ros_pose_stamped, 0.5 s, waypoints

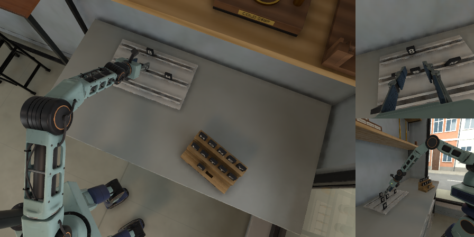R 568 533 109, 51 39 -77, 61 -79 0, 54. Base. Camera 408 -64 1147, 16 24 -96, 86 -51 1
pose: {position: {x: 0.5684, y: 0.5328, z: 0.1094}, orientation: {x: -0.890, y: -0.305, z: -0.322, w: 0.109}}
gripper: {position: 0.0538}
base: {forward: 0.0000, left: 0.0000, turn_left: 0.000}

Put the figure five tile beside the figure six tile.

pose: {position: {x: 0.5681, y: 0.5370, z: 0.1044}, orientation: {x: -0.889, y: -0.303, z: -0.325, w: 0.112}}
